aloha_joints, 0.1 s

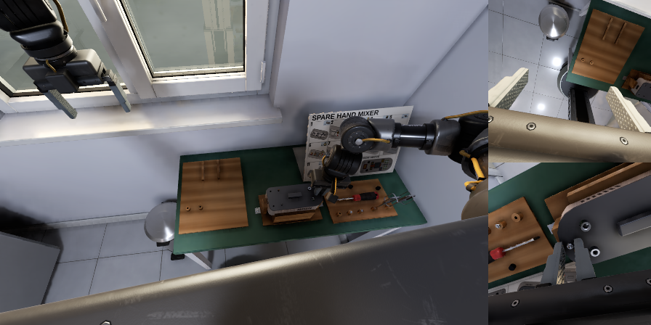R joints 62 53 -93 115 -74 -26 162, 378 -338 133, 0 -1 -100, 22 97 0, 14. L joints 127 29 -119 100 -75 29 157, 532 252 481, 0 0 -100, 0 -100 0, 110. Torso joints 899. Base. Camera 120 -13 801, 54 -10 -84, -18 -98 0
[2.208, 0.507, -2.084, 1.745, -1.302, 0.509, 2.734, 1.00, 1.082, 0.929, -1.618, 2.013, -1.285, -0.452, 2.822, 0.13, 0.899, 0.000, 0.000, 0.000]

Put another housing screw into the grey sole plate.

[2.207, 0.508, -2.085, 1.746, -1.302, 0.508, 2.734, 1.00, 1.166, 0.933, -1.700, 2.048, -1.265, -0.425, 2.504, 0.13, 0.899, 0.000, 0.000, 0.000]
